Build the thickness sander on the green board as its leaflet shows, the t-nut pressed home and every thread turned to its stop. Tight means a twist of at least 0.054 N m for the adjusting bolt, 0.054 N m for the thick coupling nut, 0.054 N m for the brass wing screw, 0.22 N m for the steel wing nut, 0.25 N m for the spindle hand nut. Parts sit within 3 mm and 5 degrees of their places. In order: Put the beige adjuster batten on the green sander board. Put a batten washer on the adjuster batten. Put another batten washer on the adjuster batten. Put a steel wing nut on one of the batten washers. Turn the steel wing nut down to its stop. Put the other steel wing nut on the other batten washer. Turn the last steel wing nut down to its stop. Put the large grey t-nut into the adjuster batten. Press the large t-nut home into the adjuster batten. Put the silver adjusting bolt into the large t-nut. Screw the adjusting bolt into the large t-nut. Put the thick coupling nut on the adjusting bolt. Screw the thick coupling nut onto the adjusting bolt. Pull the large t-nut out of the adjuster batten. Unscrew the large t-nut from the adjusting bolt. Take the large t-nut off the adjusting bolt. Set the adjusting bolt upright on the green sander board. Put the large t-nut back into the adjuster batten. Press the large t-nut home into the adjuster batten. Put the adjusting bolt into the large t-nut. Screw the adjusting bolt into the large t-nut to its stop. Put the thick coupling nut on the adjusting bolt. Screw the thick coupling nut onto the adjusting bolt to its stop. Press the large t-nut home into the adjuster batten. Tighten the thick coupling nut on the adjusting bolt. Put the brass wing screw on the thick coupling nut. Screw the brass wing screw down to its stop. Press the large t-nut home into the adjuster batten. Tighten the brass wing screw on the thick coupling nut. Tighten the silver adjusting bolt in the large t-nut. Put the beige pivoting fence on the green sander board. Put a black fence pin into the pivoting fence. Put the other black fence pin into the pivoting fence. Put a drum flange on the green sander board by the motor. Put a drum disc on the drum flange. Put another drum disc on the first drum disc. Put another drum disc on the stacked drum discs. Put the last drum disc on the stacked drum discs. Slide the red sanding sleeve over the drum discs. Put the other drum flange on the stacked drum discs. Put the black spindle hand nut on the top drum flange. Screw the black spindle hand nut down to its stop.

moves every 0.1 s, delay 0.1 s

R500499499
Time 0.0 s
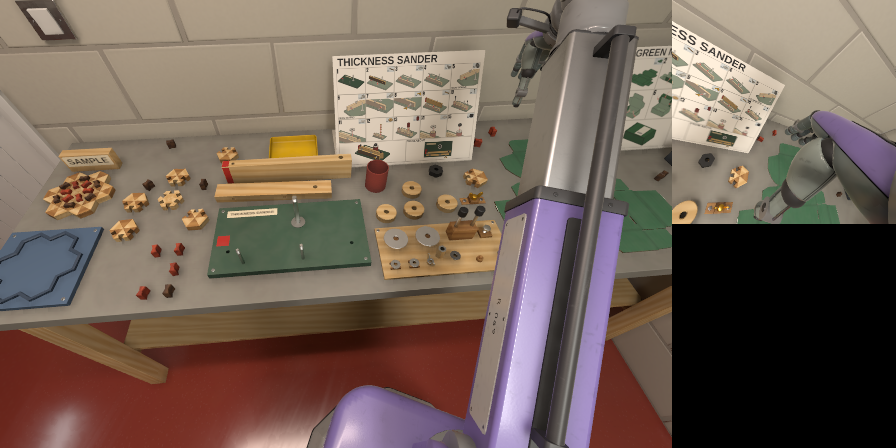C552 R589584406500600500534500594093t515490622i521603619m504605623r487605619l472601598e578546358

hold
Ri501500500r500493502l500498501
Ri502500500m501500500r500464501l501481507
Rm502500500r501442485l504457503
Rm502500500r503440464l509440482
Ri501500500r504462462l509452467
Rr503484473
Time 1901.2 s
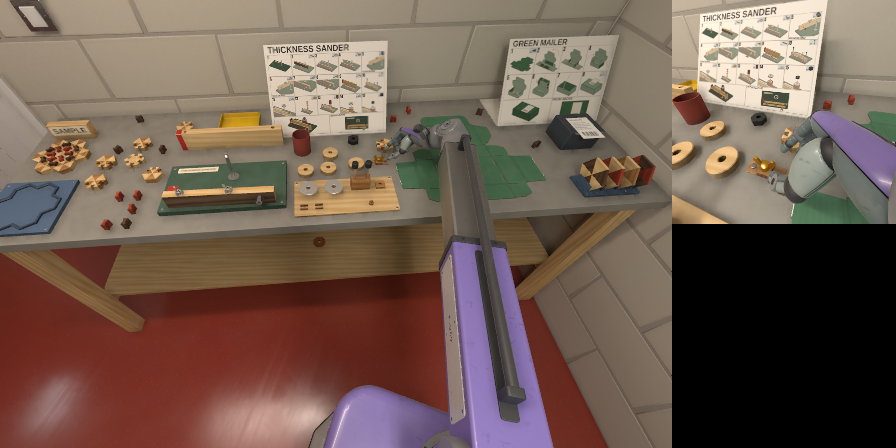C552 R539669456436577495492500600014t514524622i515571623m506536587r492531578l482532570e572631406

hold
hold
R500498498
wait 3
R494504498
R488509497500501500500
R485512497
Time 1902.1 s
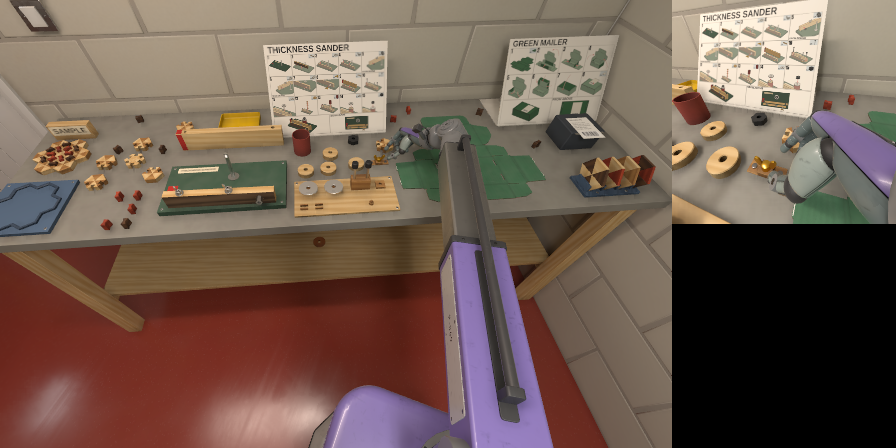C552 R538670456436577495492500600014t514524622i515571623m506536587r492531578l482532570e571631406

R487511497
R491509498
R495506499
R498503499
hold
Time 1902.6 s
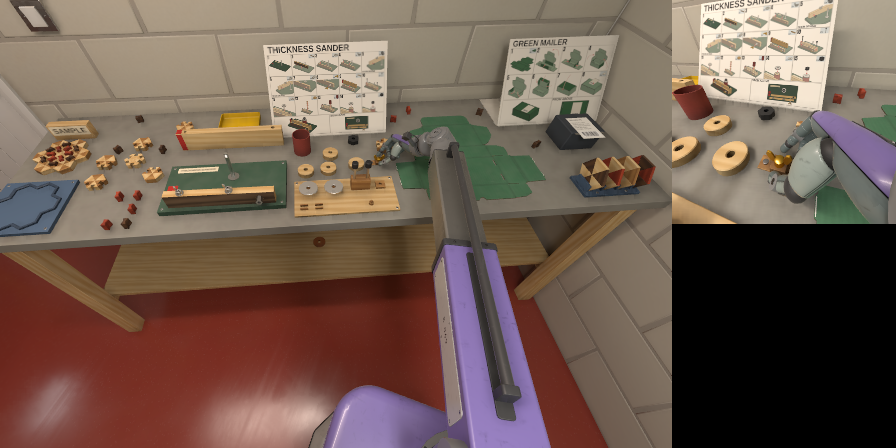C552 R533675455436577496493500600014t514524622i515571623m506536587r492531578l482532570e566636405

hold
hold
Rt501504500
Rt501505500i500496500
Rt500505500i500493500
Rt500504500i501492499
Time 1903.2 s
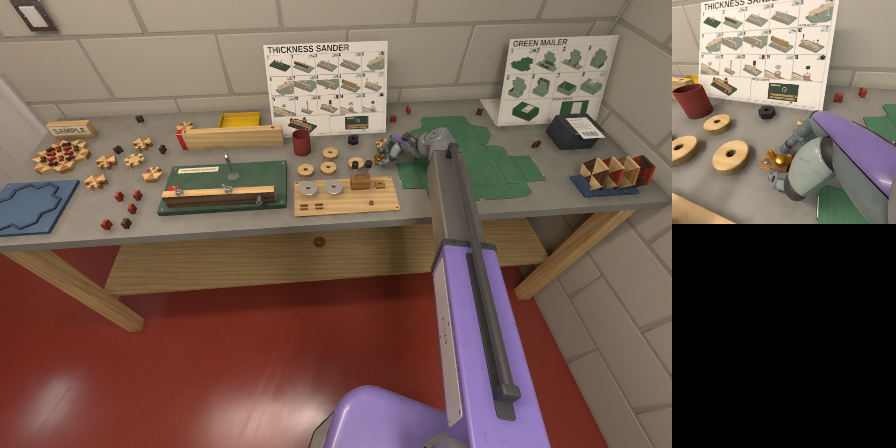C552 R532676455436577496493500600009t515528622i515569623m506536587r492531578l482532570e566637405

Rt500504500i500497500
Rt500504500i500503500
Rt500502499i500499500l501500500
Rt501505498i501495499m500499496r500499496l501500497
Rt500503498i500495499m500498496l501499496
Rt500505499i501495499m500498496r500499496
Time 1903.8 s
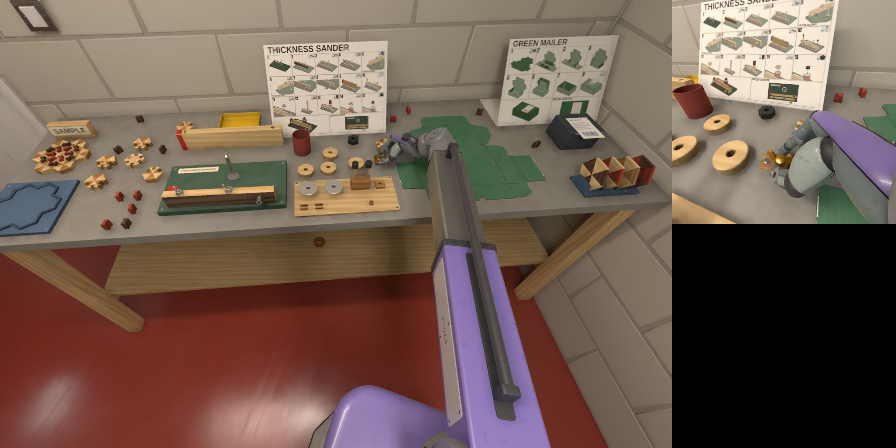C552 R532676455436577496493500600002t516533621i516565623m506536586r492531578l482532569e566637405

Rm500498496r500499496l501499496
Rm500498496r500499496
Rm500499496r500499496l501500497
Rm500499496r500499496l501500498
Rr500500496l501500498
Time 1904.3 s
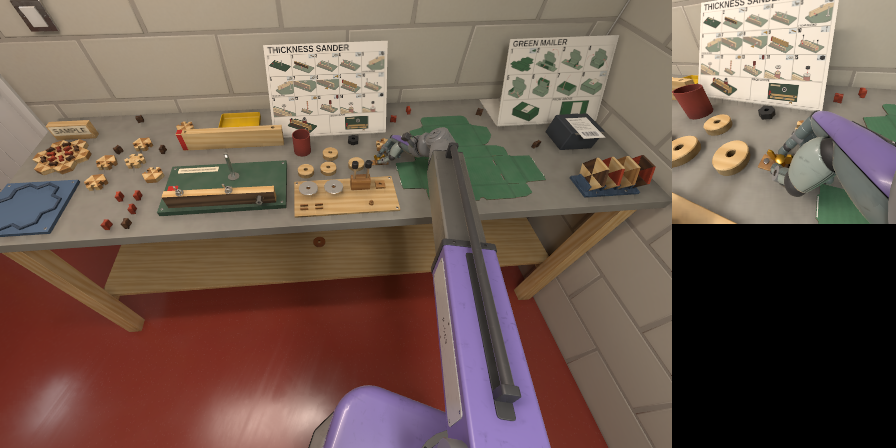C552 R532676455436577496493500600000t516535621i516563622m506533578r492529571l483531563e566636405

R500498499m500500497
hold
hold
Rr500500498
R501498499
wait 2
R500498498
hold
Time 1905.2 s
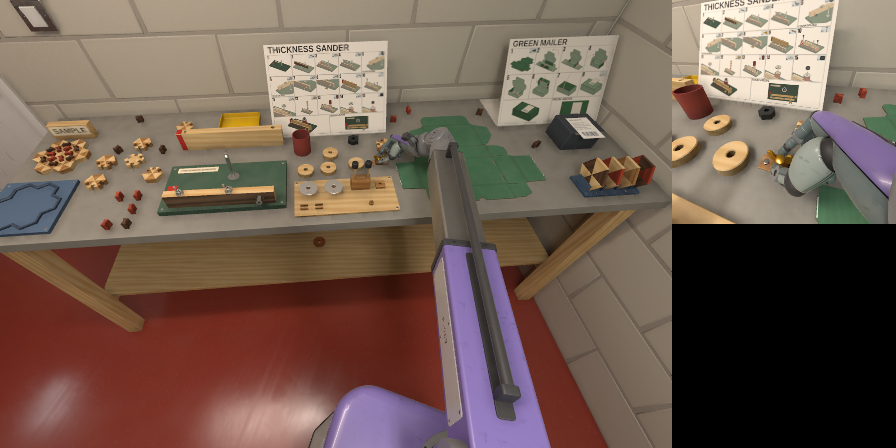C552 R532675455436577496493500600000t516535621i516563622m506533575r492529568l483531561e566636405

Rt501503499
hold
hold
R501498499
hold
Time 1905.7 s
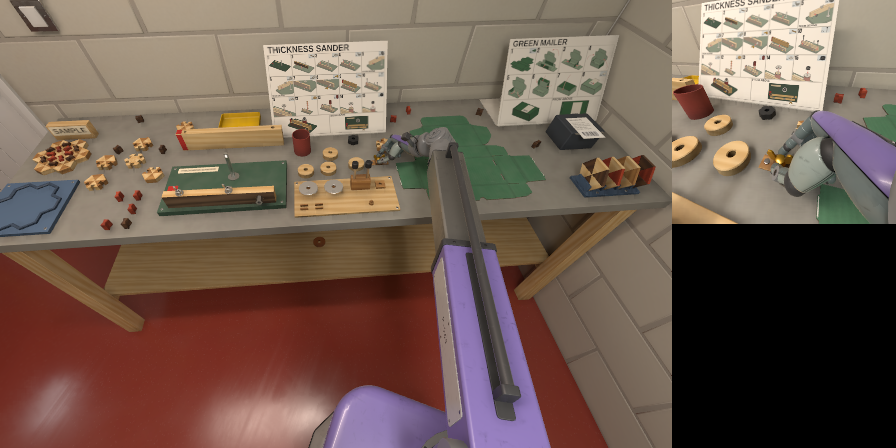C552 R532675455436577496493500600000t516535621i516563622m506533575r492529568l483531561e566636405

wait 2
R500497499
R500495499
R501492499
R501490499
R501487499
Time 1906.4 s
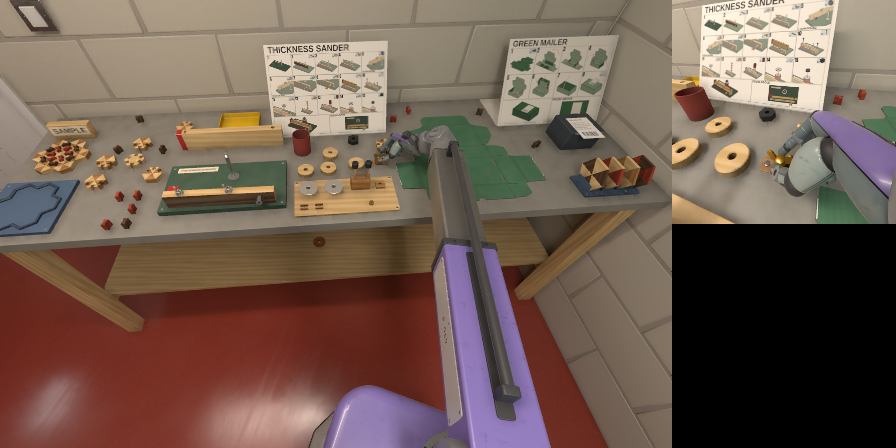C552 R532673455436577496493500600000t516535621i516563622m506533575r492529568l483531561e566635405

R499482498
R493474493501499499500
R484467487504497497500
R472463479511491493500
R462464473517486488500
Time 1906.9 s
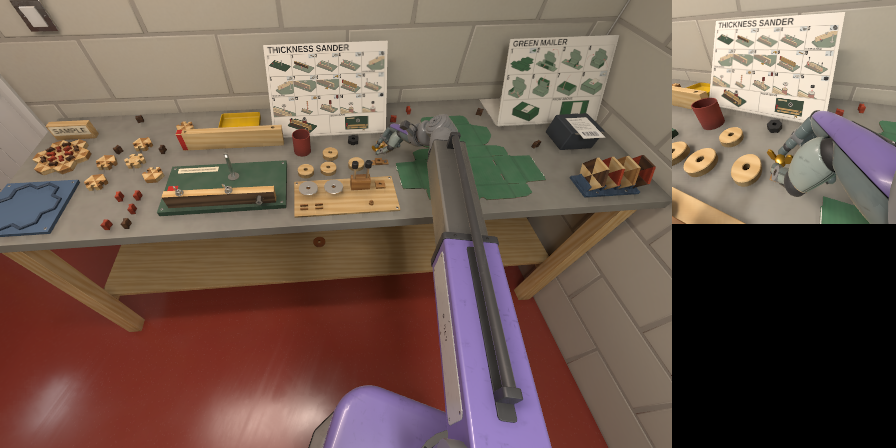C552 R528662452439579497490496599000t516535621i516563622m506533575r492529568l483531561e563626402

R456468469520483485500
R453473466521482485500
R453479465521482485500t501504498i500496499r499500498
R452483464521483485500t501506498i500495499m500500499r499500497l500500499
R451486464521483485500t500504499i500496500m500500498
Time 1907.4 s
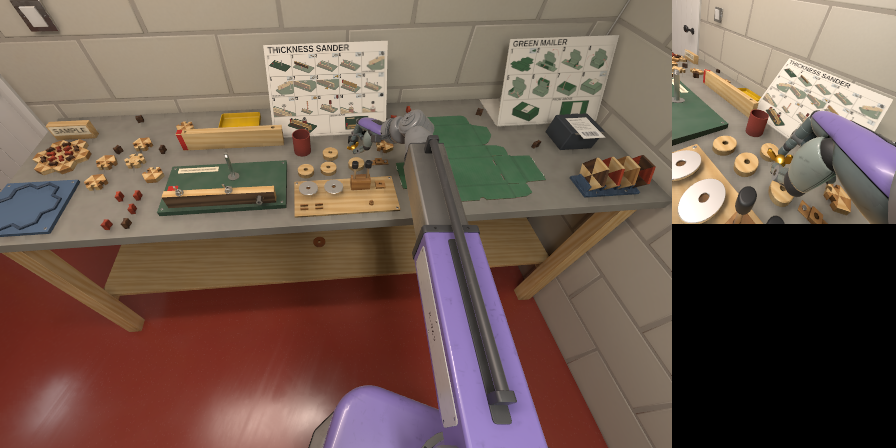C552 R506649437460591512458470586000t516535621i516562622m506533575r492529568l483531561e543614386

R451490464520483486500t500503499i500497500r500500497
R451494464520483486500t500503499i500496499
R450497463521482485500r500500499
R451500463521482485500i500497499m500500501l501500501
R451503462520482485500t500505498i500496499
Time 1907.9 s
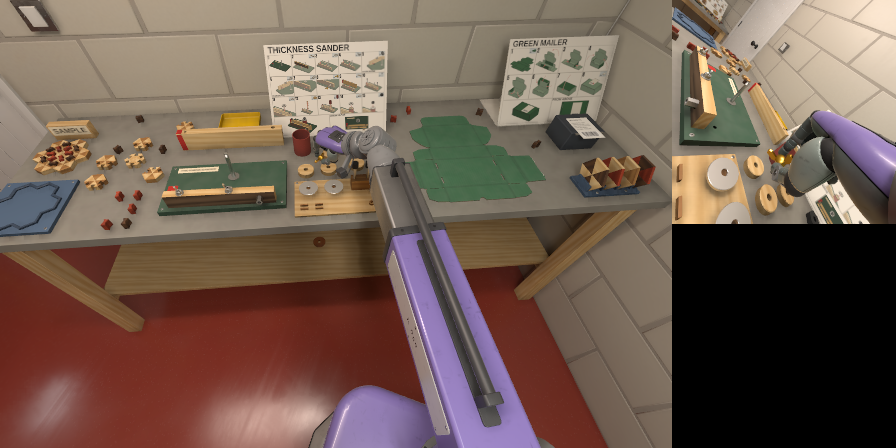C552 R481646420478590537426460555000t516535621i516562622m507533574r492529566l482530559e522612366

R451507463520483485500t501506498i501494499m500500499r500500498l501500500
R452510464521483485500t500504499i500496500
R452515465522482485500t500503499i500497499
R454518466521482485500t500504499i501495499
R457525469521482485500t500506498i501494499
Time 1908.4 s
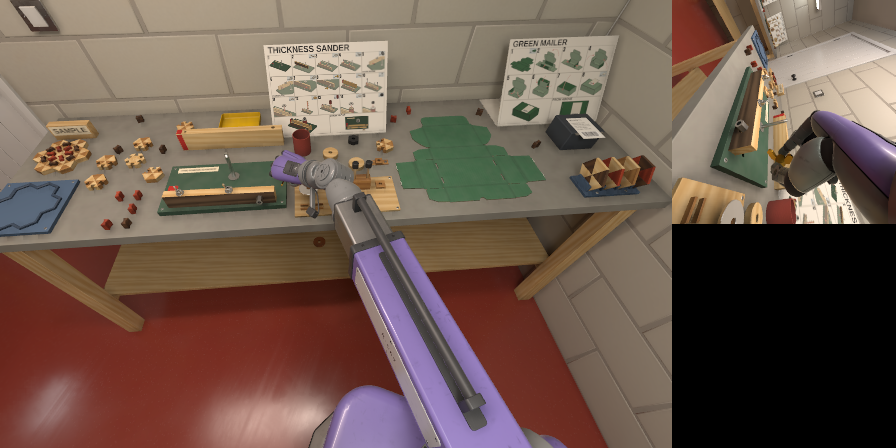C552 R457651404487577563406470516000t516535621i516563622m507533573r492529566l483530559e502617349

R461528473519483486500t500507498i501493499m500499498r499500498l501501500
R472529482512489491500t500508497i501491498l501501499
R483524491505495496500t501510497i501490498r500500497
R493514497t501509497i501492498m500500499
Rt500504498i500497499r500500498
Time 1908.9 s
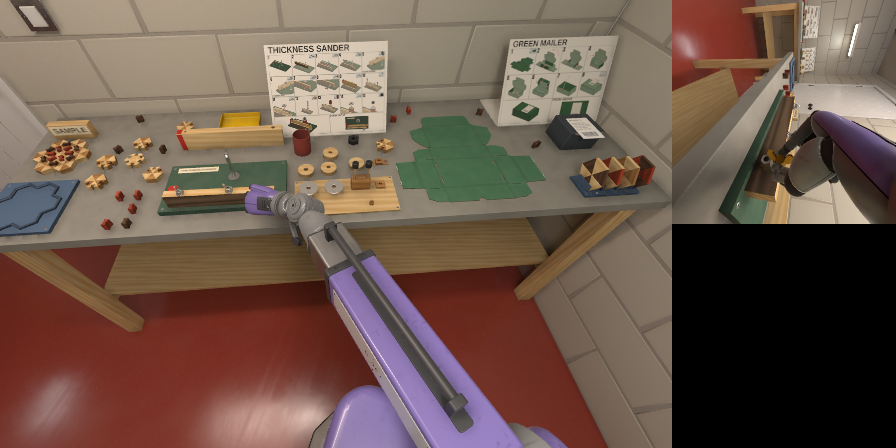C552 R442664395485563576401486492000t516536621i516561622m507532571r492529564l483531557e490629339

Rt500501499i500499500m500500502r499500500l501500502
R501499500m500501504r499500502l501500504
Rt500502499i500497499r499500503
Rt501505499i501495499
Rm500500501
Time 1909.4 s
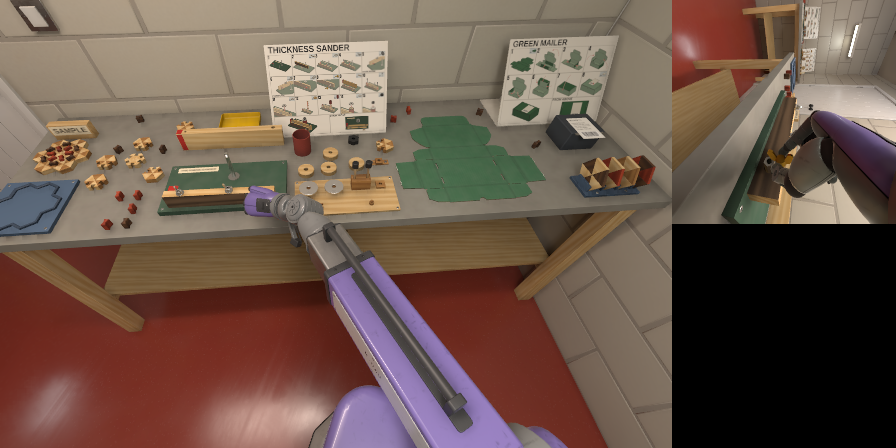C552 R442664395485563576401486492000t516535621i516562622m507533575r492529567l483531560e489630339

hold
Rt500505499
hold
hold
hold
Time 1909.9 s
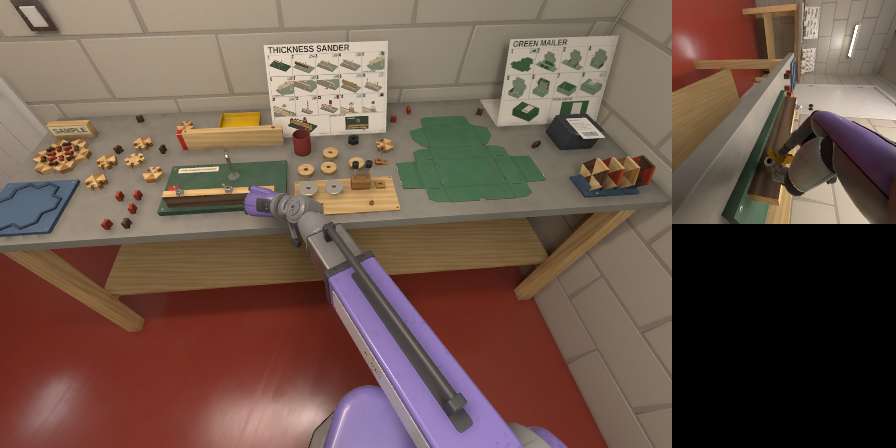C552 R442664395485564576401486492000t516536621i516563622m507533575r492529568l483531560e489630339

hold
R501499500
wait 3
R500505500499500500500t500503499
R499510500i500496499m500500501l501500502
R498512500498499500500m500500502r500500501
R498510500i500497499l501500503
R498506502m500500502
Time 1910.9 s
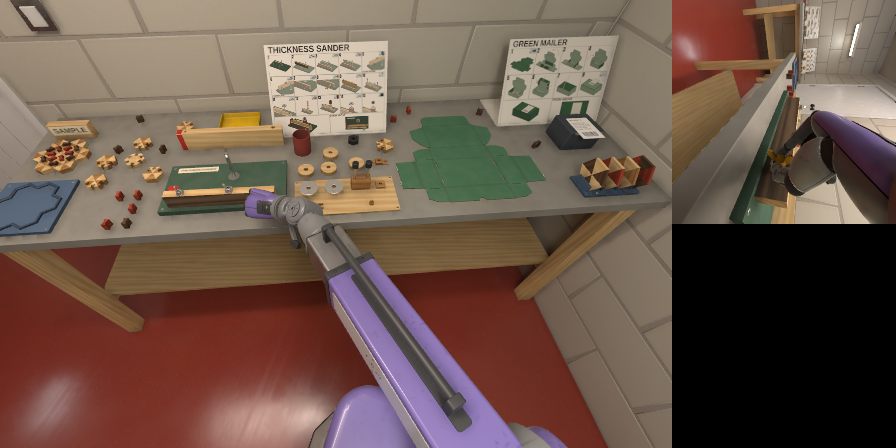C552 R441668395485565575401486492000t516535621i516563622m507533576r492529569l483531561e488633340

R498502502
R499500502
R500499500
hold
hold
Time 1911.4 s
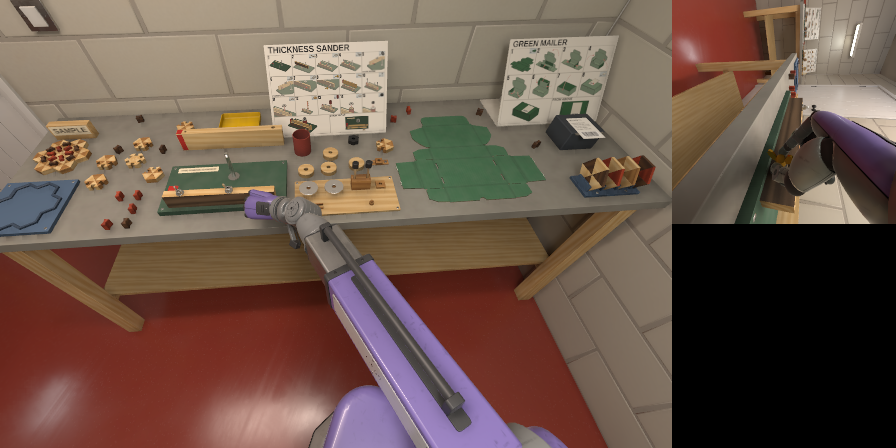C552 R440670396484565574401486492000t516535621i516563622m507533578r492529570l483531562e488634342

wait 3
R500499500
R499499501
hold
R500499501
R501499501
hold
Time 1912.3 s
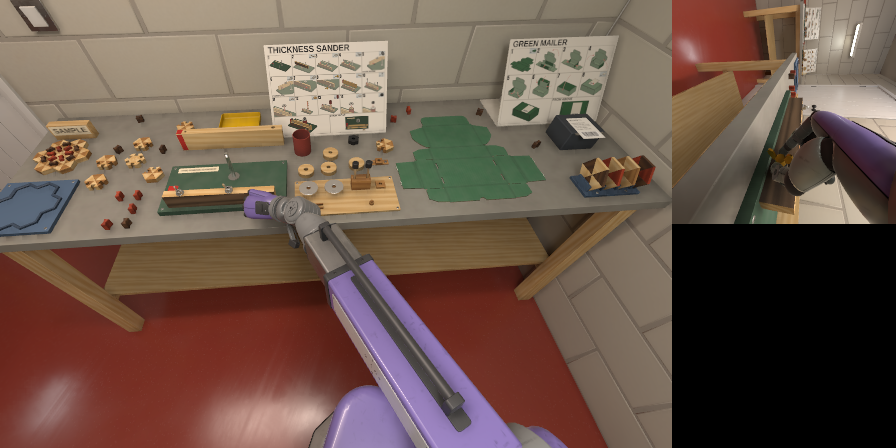C552 R440670397484565574401486492000t516536621i516563622m507533578r492529570l483531562e487634342

hold
Rt500502499
hold
Ri501495500
hold
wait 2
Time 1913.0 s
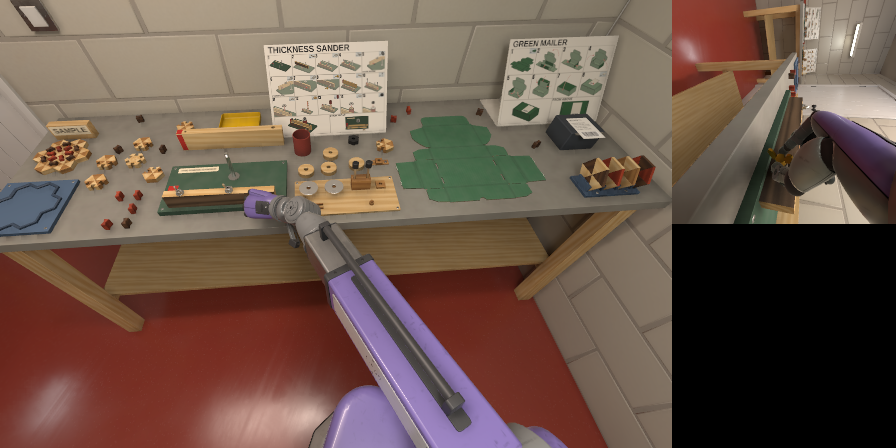C552 R440670397484565574401486492000t516536621i516563622m507533578r492529570l483531562e487634343

R501499500
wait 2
R501499500500500501500t500503499i500495499
R502500500499500506500i500494499m500500499
R502500499499500513500t500504499r500500498l501501500
R503500499499500518500t500503499i501495499
R503501500499500520500t501504499m500500499
R503501500499499520500i501494499r500500498
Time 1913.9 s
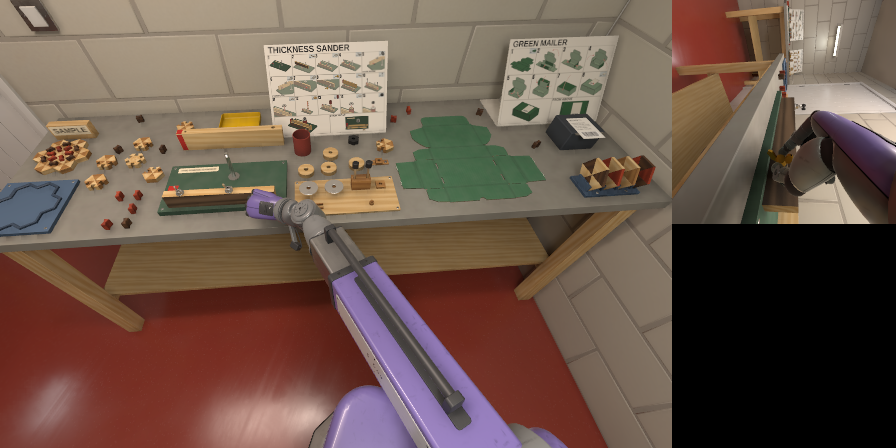C552 R440670397475563573404472492000t515536621i516563622m507533577r492529570l483531562e491639343

R503500499499499519500m500500499l501500500
R502500499499500515500t501503499m500500499
hold
hold
Rt501503499i500496499
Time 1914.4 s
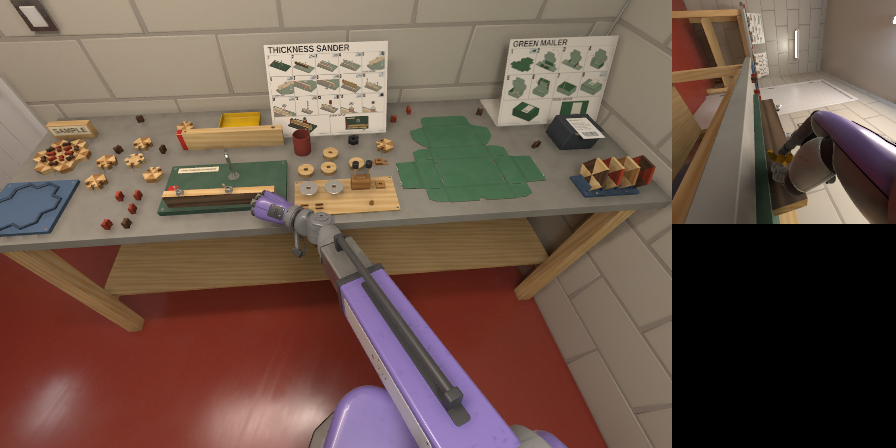C552 R440670397459556572415447493000t515536621i516563622m507533576r492530569l483531561e495648343

Rt501502499i500497499m500500501l500500501
Ri500496499r499500500l500500502
Rm500500502
Rt501502500
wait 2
R502499498
R502499497
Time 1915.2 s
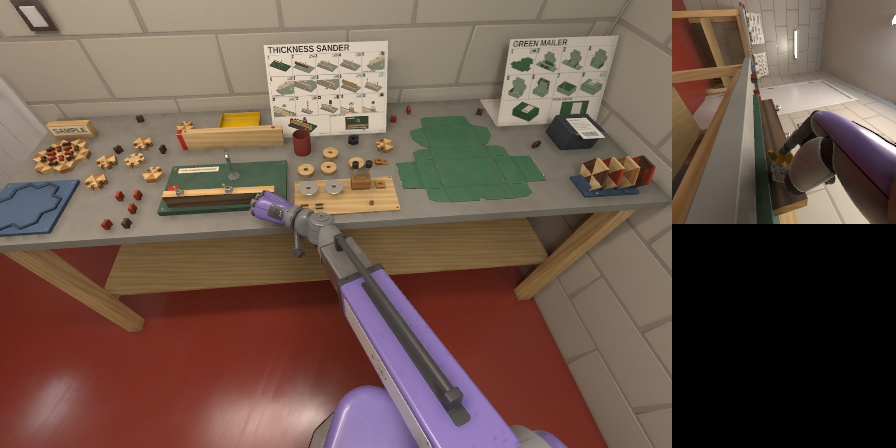C552 R440670397459556572415447492000t516536621i516563622m507533578r492530570l482531562e495648343

hold
R501498498
hold
hold
R501499499t500502499
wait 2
R501499500t500501500i500498500r500500499
Rt500500501i500499500r500499500l499500500
R501499500t500499500i500501500r499500500l499500500
Rt500499500r500501500l501500500
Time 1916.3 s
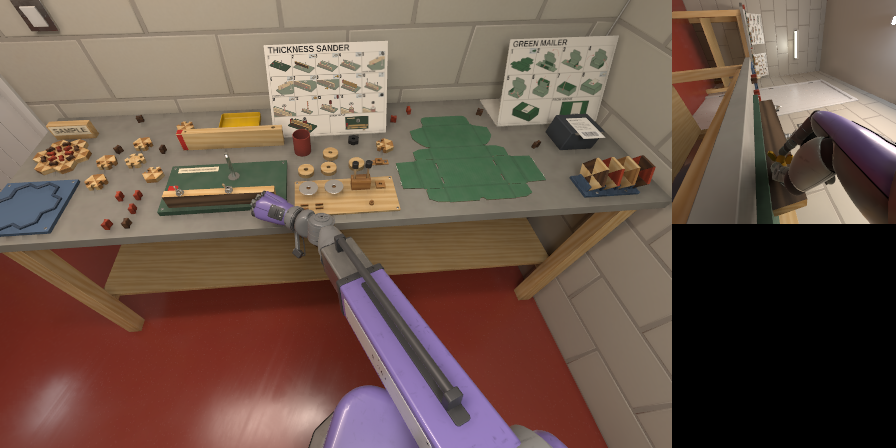C552 R440670396459556572415447492000t516536622i515564622m507533578r492529570l482531562e496648343

Rt500498500i500501500r500501500l501500500
R501499500t500498500i500501500
Rt500494500i500506500l500500501
Rt500490500i500508500m500501503r500500503l500501502
Rt499491500r500501503
Rm500502504r500501503l501501502
Rm500501503r500501505l500501506
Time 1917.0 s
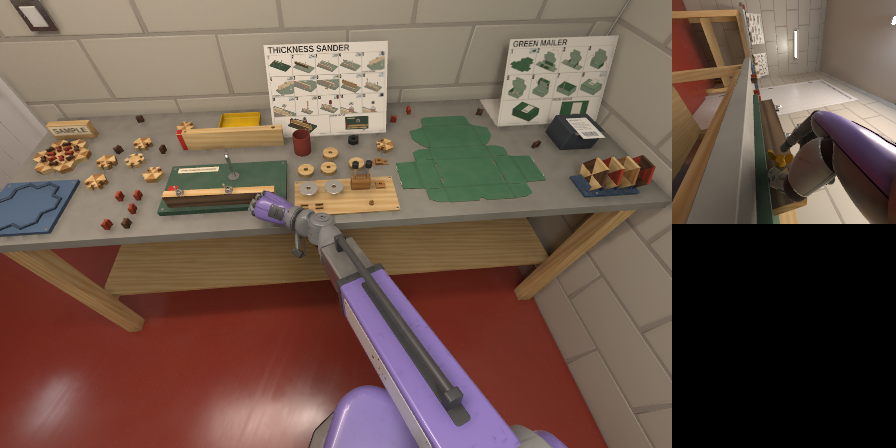C552 R440670396459556572415447492012t516526621i516572623m507534580r492530572l482531564e496648343

Ri499500500m499501503
Ri500498500m499501503l500500504
R501499496t500502500i500500501m500501504r500500501l500501503
R501499491i500498500m500501503
R501499486i500497500
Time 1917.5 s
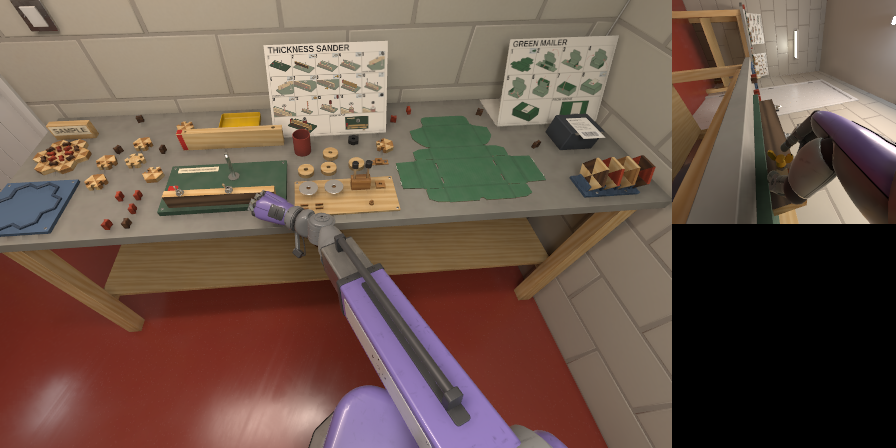C552 R440670396459556572415447492014t515524621i515572623m506536585r492531578l482532570e496648342

R502499483t500504500i500494500l501500500
R502497485501500494500t501513497i502485498m500499497r500499497l501499498
R501495489502500482500t500499501i499500500m500499500r499500500l501500500
R501491494503500473500i499504500m500500501l500500501
R503488498503501470500r500501501
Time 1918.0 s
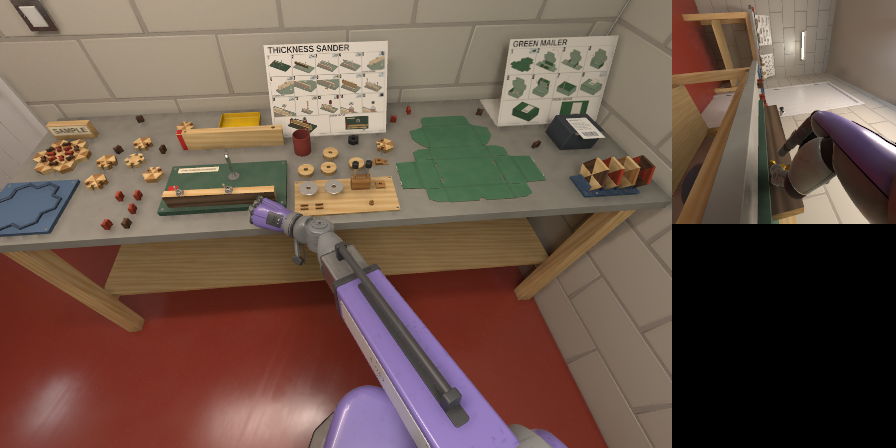C552 R440670389464559573410456491001t516533620i516562622m506536585r491531577l482532569e495644336

R504486499503501469500
R504486499503501469500t500499500
R502488503503501469500
R499491511503501469500
R500494514502502480500
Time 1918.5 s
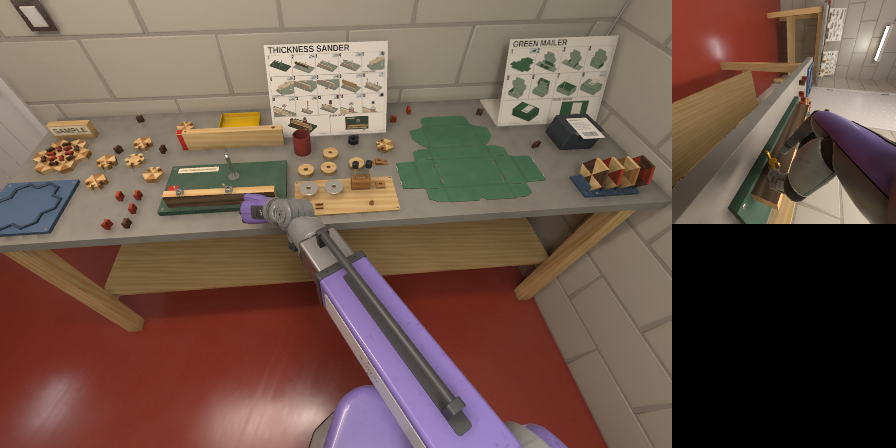C552 R442664389498565576401508491011t515526622i515569623m506536587r491532578l482532570e484625335

R506498511500501500500
R513502505499500517500
R515504502499500524500
R514506501499500524500
R512509501498500524500
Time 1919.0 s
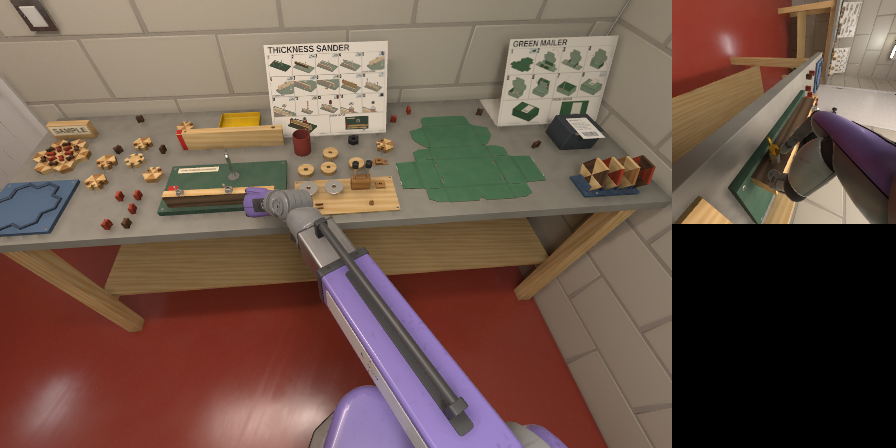C552 R445664394498564577400506492012t515526622i515569623m506536587r491532578l482532570e486625338

R511511501498500524500
R510512501499500524500i500499500
R508513501499499524500
R506514500499499524500
R504511501499500519500
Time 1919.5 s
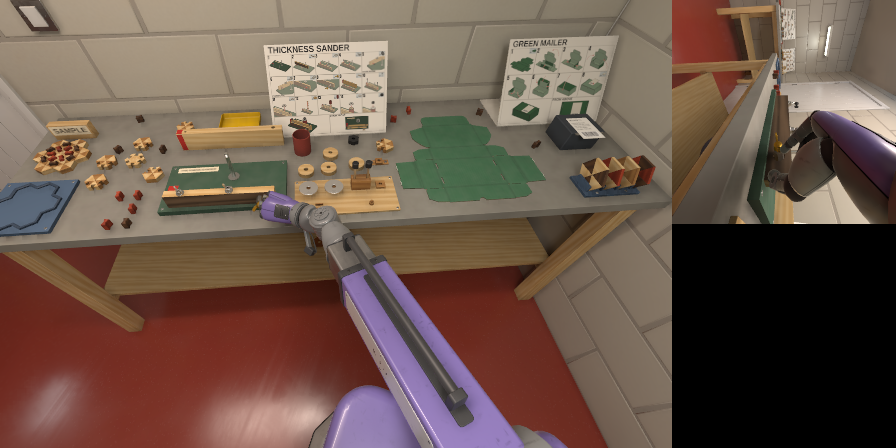C552 R449669394472560575406465493012t515526622i515570623m506536587r491532578l482532570e500640339

hold
R500502500500500503500
R500500499
Ri501499500
hold
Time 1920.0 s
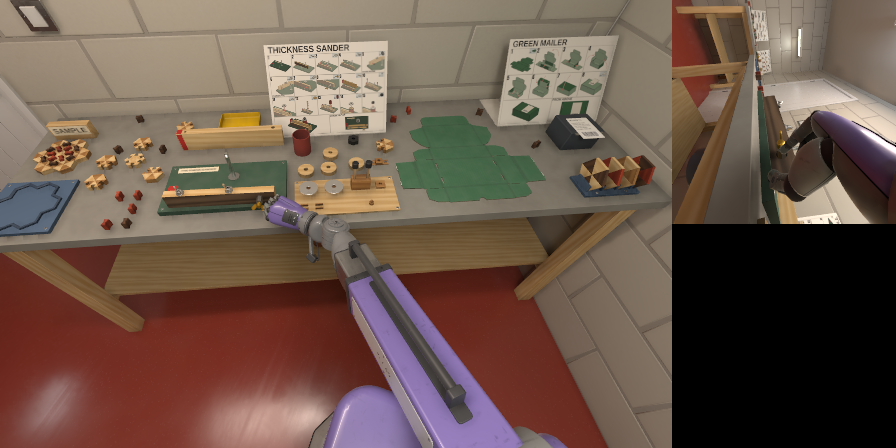C552 R450672394462555574414450493011t515526622i515569623m506536587r491532578l482532570e503649339

Ri500500501
hold
hold
R501499493
R501499487500500498500i500501500
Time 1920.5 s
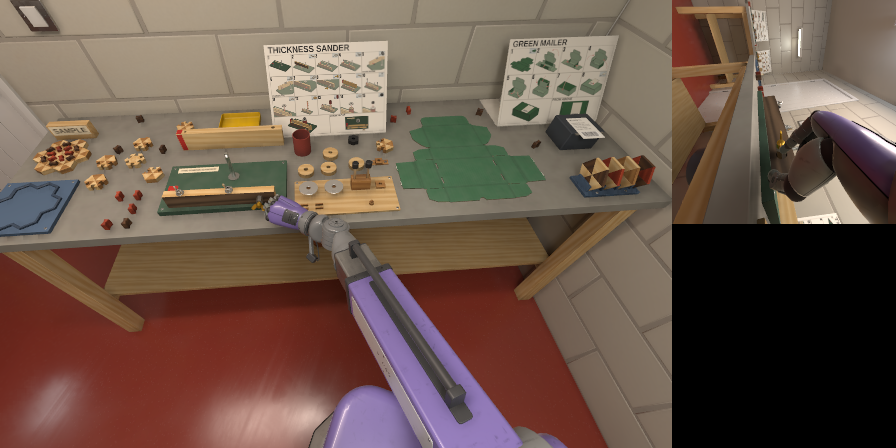C552 R450672394462555574414450493011t515526622i515568623m506536587r491532578l482532570e503648339

R499497487501500487500
R496495491502500474500
R495493495502500467500
R493493496502500465500
R489495498503500465500
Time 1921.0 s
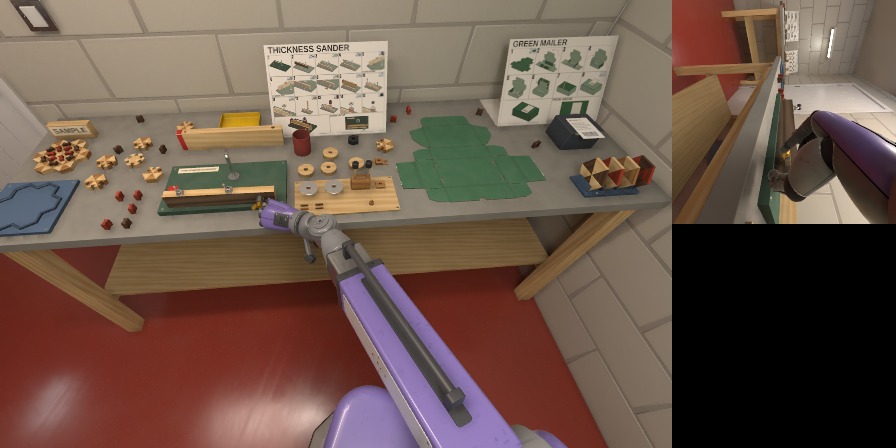C552 R449671390479562575403477492011t515526622i515569623m506536587r491532578l482532570e498638334

R486496499503501465500
R481498498503501461500
R476499498503501452500
R475499502504501445500
R480497509505501442500
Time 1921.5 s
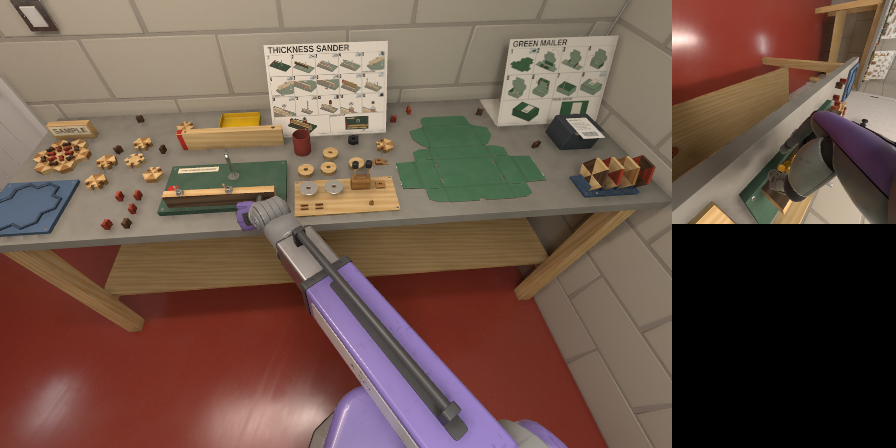C552 R442670389521559578410543492012t515526622i515569623m506536587r491532578l482532570e470624334

R487494512504501455500
R493491509501501482500
R500490504499501508500
R505490501498500521500
R507491500498500525500
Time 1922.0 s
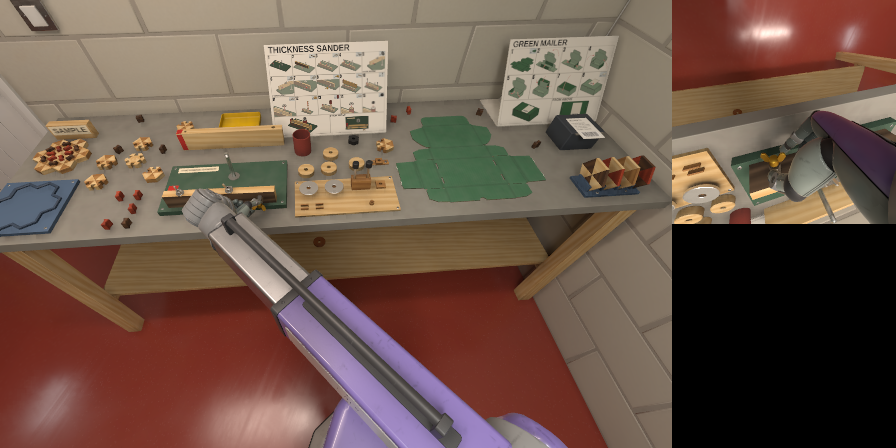C552 R437666393547537580442582496012t515526622i515569623m506536587r491532578l482532570e445622339

R509491501498500527500i500499500
R511492501498499527500
R513494501498499527500
R515496501498499527500
R516498501498499527500
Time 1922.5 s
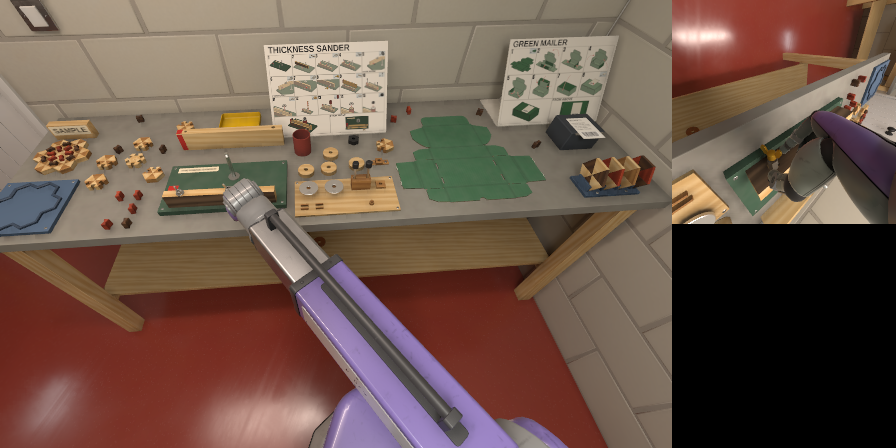C552 R440663394526557578413549494012t515526622i515570623m506536587r491532578l482532570e465618339

R516500501498500527500
R516503501498500527500i500498499
R516506501498500527500
R516508502499499527500
R514511501499500527500
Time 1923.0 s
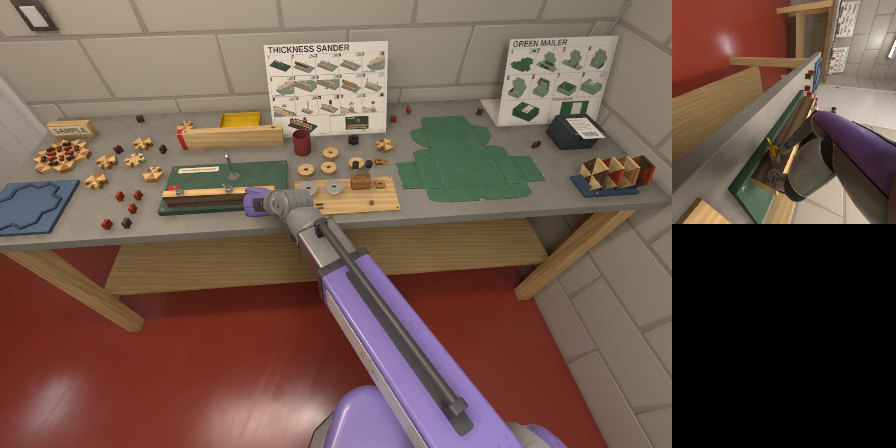C552 R445664394497565576400505493011t515526622i515569623m506536587r491532578l482532570e487625338

R512513501498500527500
R510515501498500527500
R508516501498499527500i500500501
R506514501499500522500
R504507501500500512500
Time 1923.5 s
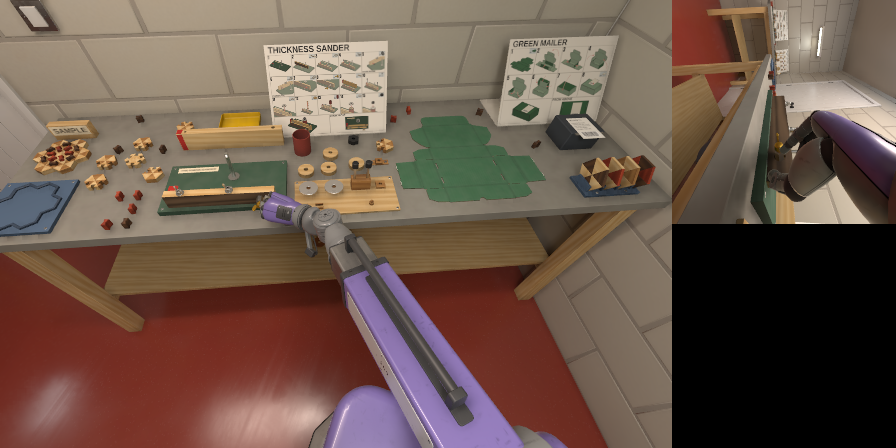C552 R449670394468559574409460493011t515526622i515568622m506536587r491532578l482532570e501643339

R502502501
R501501500500500501500
hold
Ri500501500
hold
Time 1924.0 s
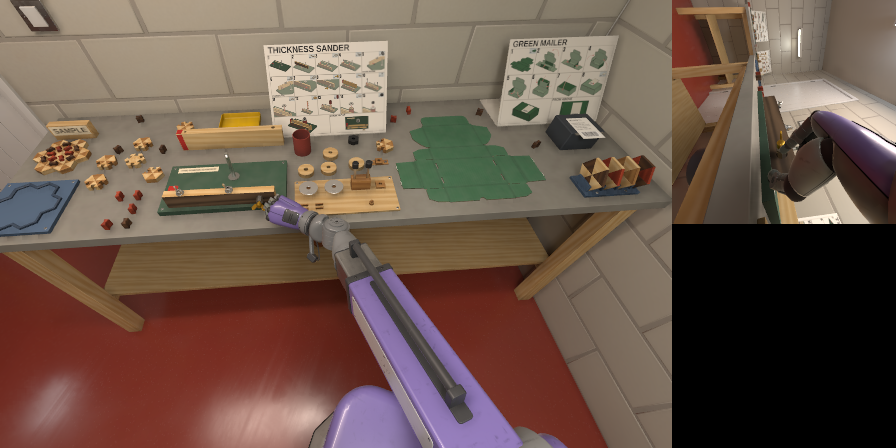C552 R450672395462555574414450493011t515526622i515568623m506536587r491532578l482532570e503649339

hold
R501499493
R501498488500500498500
R499497487501500486500
R496495491502500474500
R495493494503500467500
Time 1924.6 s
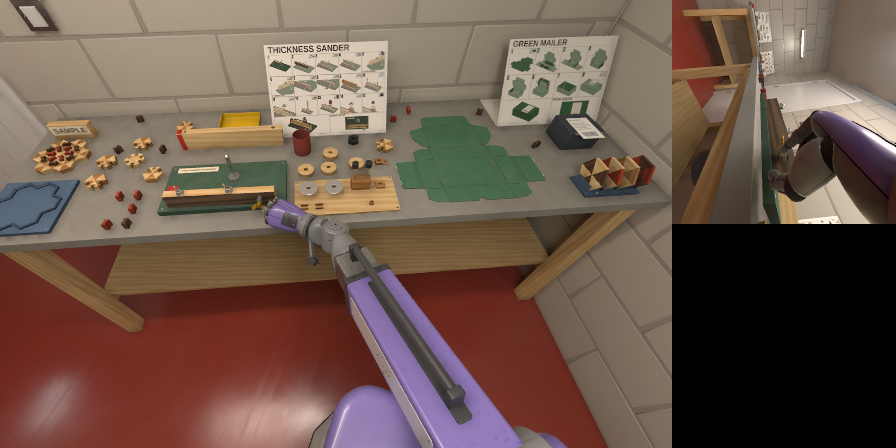C552 R450672391466558574411456493012t515526622i515569623m506536587r491532578l482532570e502646336

R492493496503500465500
R489494498503501465500
R486496499503501465500
R482498499503501461500
R476500498503501452500
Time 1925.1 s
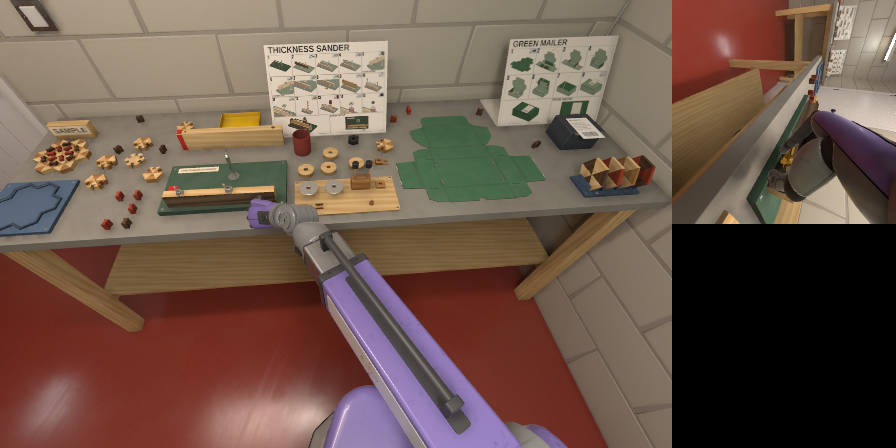C552 R446670389502564577401513492012t515526622i515569623m506536587r491532578l482532570e485629334

R475499502504501445500
R480497509505501442500
R487494512504501455500
R493491509501501482500
R499490504499501506500
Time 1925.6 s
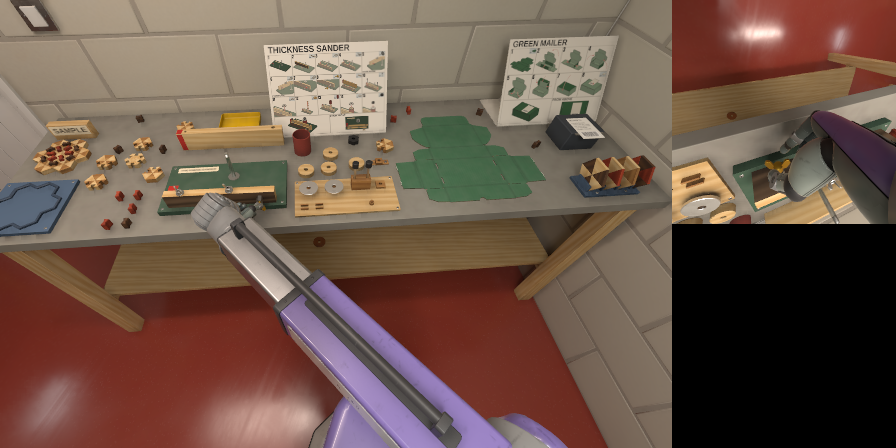C552 R437668393548536580445583496012t515526622i515569623m506536587r491532578l482532570e445624338

R504490501498500520500
R507491501498500525500
R509491501498500527500i500499500
R511492501498500527500
R513493501498499527500
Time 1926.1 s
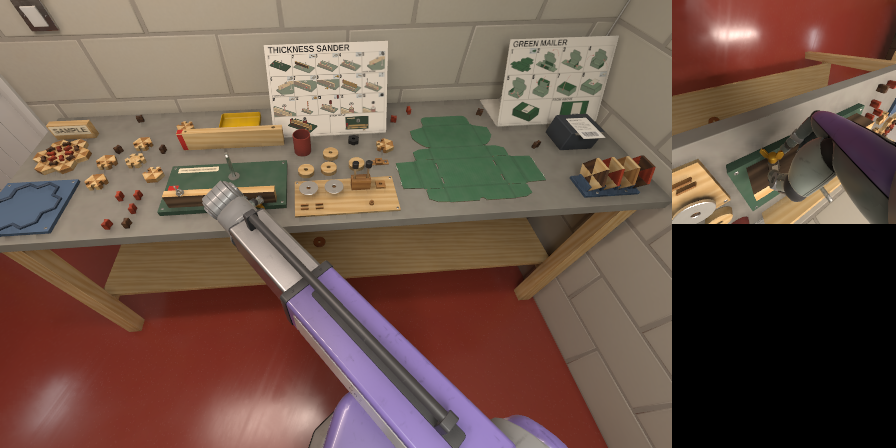C552 R438664394536549579424565495012t515526622i515570623m506536587r491532578l482532570e456619339

R515495501498499527500
R515498501498499527500i500498500
R516500501498499528500
R516503501498500528500
R517505501498500527500
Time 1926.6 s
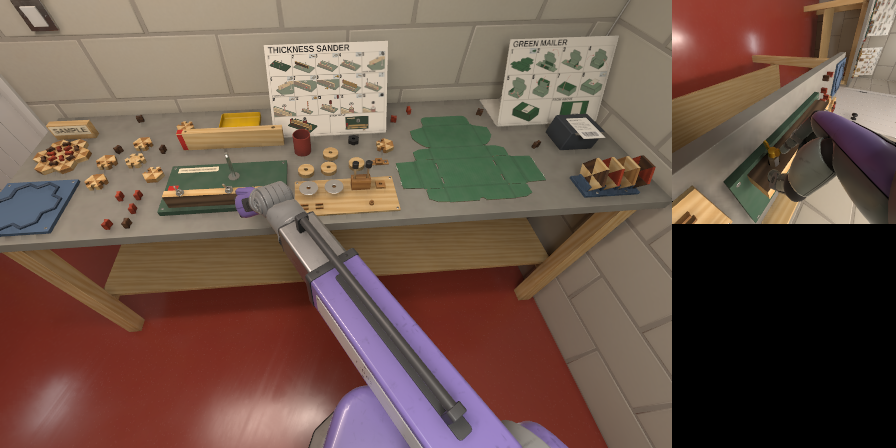C552 R443663394509563577403523492012t515526622i515569623m506536587r491532578l482532570e478621339

R516508502499500527500i500499499
R514511502499500527500i500499499
R512513501498500527500
R510514501498499527500
R508516501498499527500
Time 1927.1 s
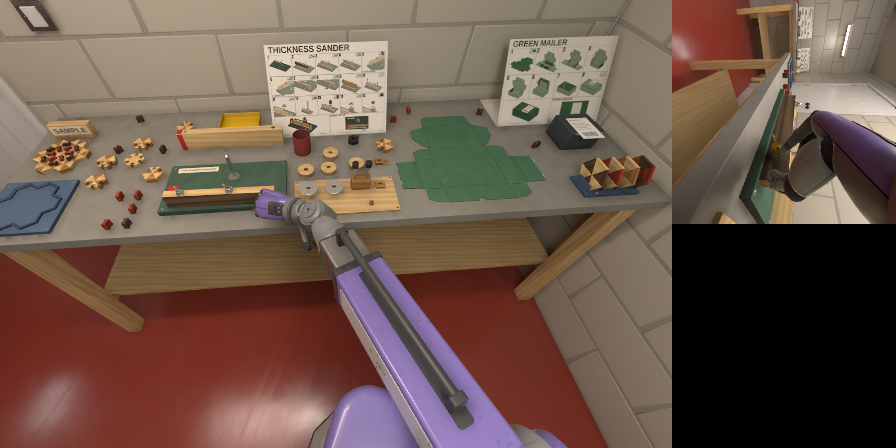C552 R448667394480563575403477493011t515526622i515568622m506536587r491532578l482532570e497635339

R506514501499500522500
R503508501500501512500i500501501
hold
hold
hold
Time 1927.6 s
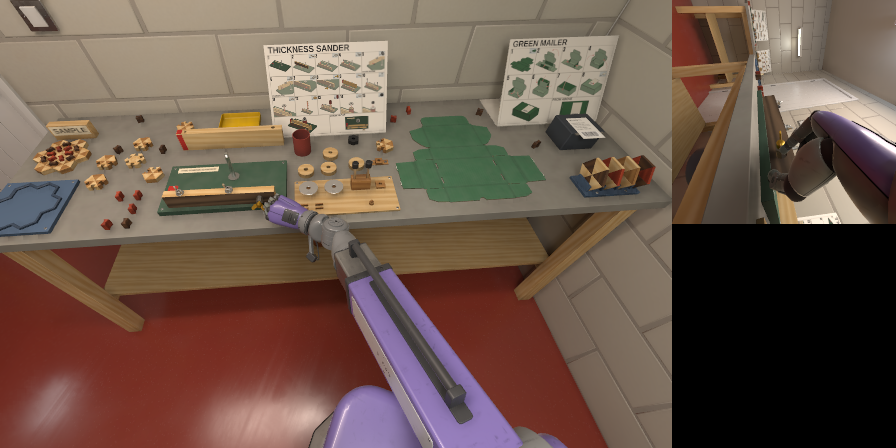C552 R450672395462555574414450493011t515526622i515568623m506536587r491532578l482532570e503648339

Ri500501500
hold
hold
R501499493i500502500
R501499488500500498500i500502500
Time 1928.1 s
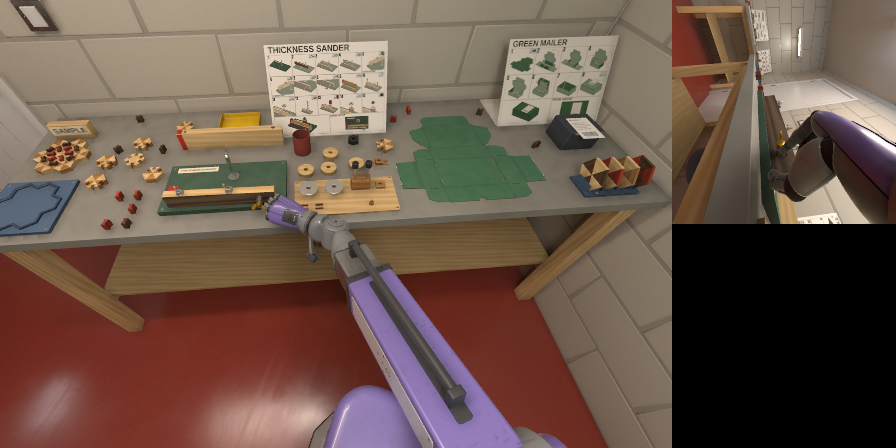C552 R450672395462555574414450493011t515526622i515568623m506536587r491532578l482532570e503648339

R499497487501499487500
R497495491502499474500i500500499
R496493494502500467500i500499500
R492493496503501465500
R488494498503501465500
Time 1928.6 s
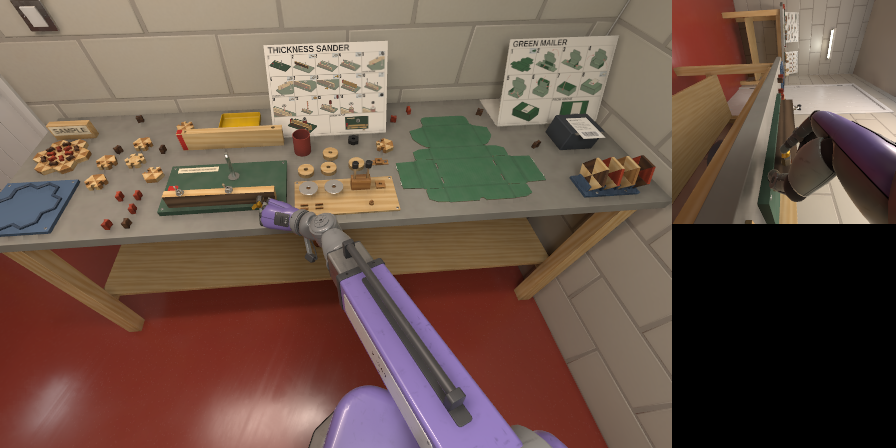C552 R449671390478563575403477492012t515526622i515569623m506536587r491532578l482532570e498638335

R486496499503501465500
R482498498502500461500
R476500498503500452500
R475499502504501445500
R480497509505502442500
